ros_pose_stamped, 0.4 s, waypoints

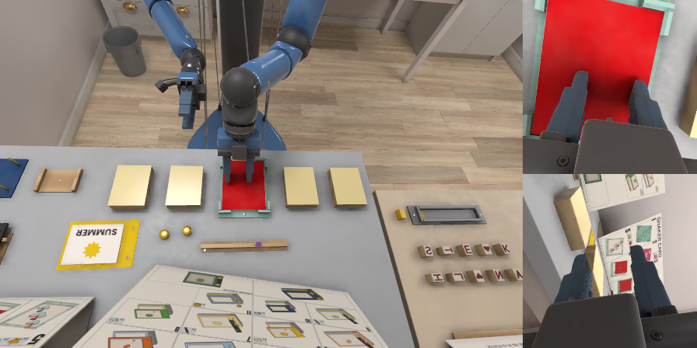R 418 -148 930, 100 0 1, -1 -1 100, 40. L 566 -12 892, 41 0 -91, 1 -100 0, 42. Base. Camera 869 -24 1459, -47 11 -87, 4 99 10
right_pose: {position: {x: 0.4183, y: -0.1478, z: 0.9301}, orientation: {x: 0.500, y: 0.497, z: 0.503, w: 0.500}}
right_gripper: {position: 0.0397}
left_pose: {position: {x: 0.5661, y: -0.0121, z: 0.8923}, orientation: {x: 0.978, y: 0.003, z: 0.207, w: 0.001}}
left_gripper: {position: 0.0421}
base: {forward: 0.0000, left: 0.0000, turn_left: 0.000}

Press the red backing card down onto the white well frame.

right_pose: {position: {x: 0.4200, y: -0.1469, z: 0.9289}, orientation: {x: 0.501, y: 0.499, z: 0.502, w: 0.498}}
left_pose: {position: {x: 0.5700, y: -0.0112, z: 0.8804}, orientation: {x: 0.978, y: 0.003, z: 0.207, w: 0.003}}
base: {forward: -0.0001, left: 0.0002, turn_left: 0.000}
